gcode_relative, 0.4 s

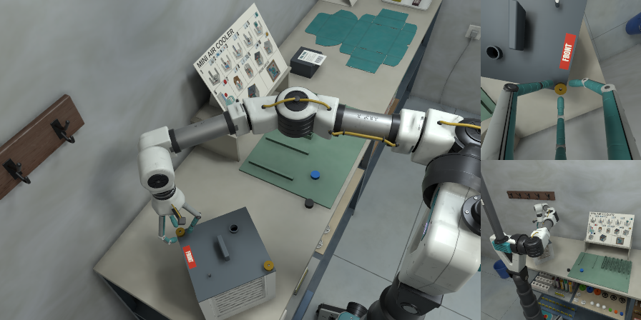R 626 148 229, 0 0 -100, 85 53 0, 38, tips 0 -25 200, 22 13 199, -22 12 199. Base. Camera 146 506 1217, 36 -52 -78, -87 -49 -7

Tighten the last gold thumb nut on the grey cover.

G91 G1 X-0.1 Y0.0 Z-3.0 A0.0 B0.0 C0.0 S24.8
M100 (thumb) 0.0 8.1 0.0
M100 (index) -6.4 -3.6 0.0
M100 (middle) 6.1 -3.2 0.0
